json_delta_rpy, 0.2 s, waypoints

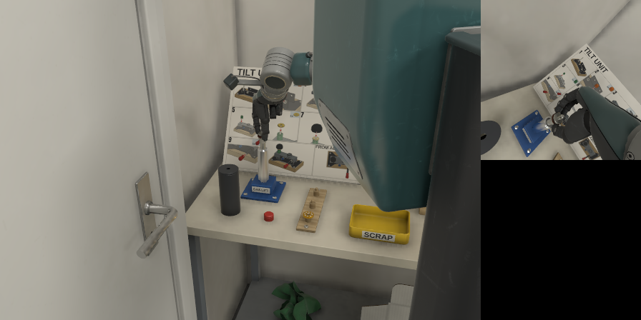R 669 70 174, 3 1 -100, 100 0 3, 22, tips 14 28 125, 24 65 125, 6 65 126, -10 42 59, -22 40 53. Base. Camera -420 279 666, 88 -12 -46, -16 -99 -4

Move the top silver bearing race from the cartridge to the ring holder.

{"arm": {"position": {"x": -0.1, "y": 0.0, "z": 0.1}, "grip": 0.28, "thumb": {"thumb_x": 0.1, "thumb_y": -1.4, "thumb_z": 0.1}, "index": {"index_x": -1.0, "index_y": 3.0, "index_z": 0.0}, "middle": {"middle_x": 0.0, "middle_y": 3.0, "middle_z": 0.0}, "ring": {"ring_x": -0.1, "ring_y": 0.2, "ring_z": -0.7}, "little": {"little_x": 0.1, "little_y": 0.0, "little_z": -0.2}}, "base": {"forward": -0.2, "left": -0.1, "turn_left": 0.0}}
